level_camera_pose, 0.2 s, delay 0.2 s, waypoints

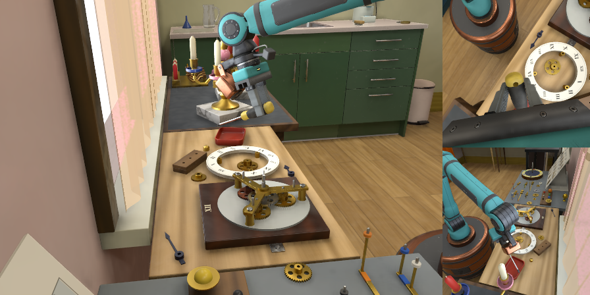R 108 300 958, 31 92 -23, -60 0 -80, 33. Camera 417, -1 39 92, 100 3 0
R527575490531592477440500420033

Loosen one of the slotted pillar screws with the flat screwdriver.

R526572486544589493485500401031
